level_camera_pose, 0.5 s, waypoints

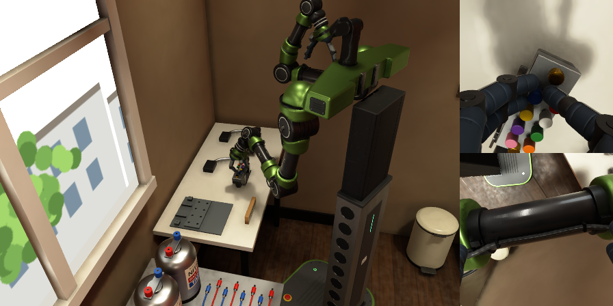R 373 710 1704, 0 100 0, -71 0 71, 126, tips 0 -75 146, 12 74 147, -12 74 147. L -13 1299 1666, 3 100 1, -100 4 -7, 8, tips 0 14 145, 12 -6 145, -12 -15 147. Base. Camera 2261, -3 58 82, 100 5 0
R593677676500600500429500571126t500500500i500500500m500500500 L497825667503600501400504493008t500500500i500500500m500500500 B500500500

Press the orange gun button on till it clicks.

L497822667503600501400504493042t500522499i500478501m500485500
